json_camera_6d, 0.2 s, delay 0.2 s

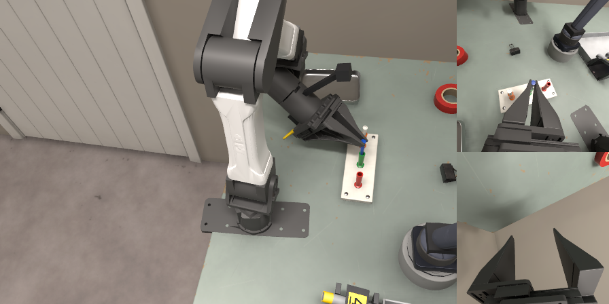R 648 -128 806, 13 -16 98, -94 -32 8, 75. L 232 -22 846, 75 66 10, -60 72 -35, 7. Camera 812, -15 -54 -83
{"right": {"position": [0.648, -0.128, 0.806], "rotation": [-0.300, 0.934, 0.195, -0.944, -0.320, 0.078], "gripper": 0.075}, "left": {"position": [0.232, -0.022, 0.846], "rotation": [0.299, -0.201, -0.933, -0.595, 0.725, -0.347], "gripper": 0.007}}

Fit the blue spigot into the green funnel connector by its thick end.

{"right": {"position": [0.648, -0.128, 0.806], "rotation": [-0.300, 0.934, 0.195, -0.944, -0.320, 0.078], "gripper": 0.075}, "left": {"position": [0.234, -0.016, 0.854], "rotation": [0.303, -0.194, -0.933, -0.596, 0.725, -0.345], "gripper": 0.002}}
